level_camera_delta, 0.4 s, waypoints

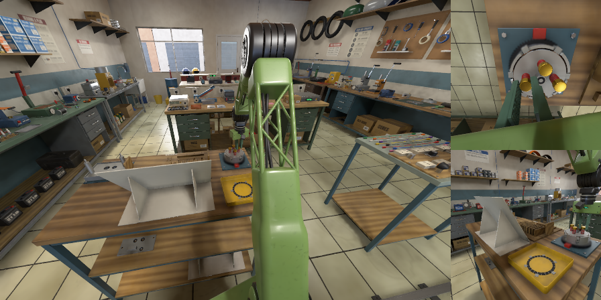R 88 527 847, 0 100 0, -91 0 -41, 20. Base. Head -22 32. Camera 623, 0 54 84, 100 0 0

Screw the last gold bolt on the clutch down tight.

R500500500500515500480 B500500500
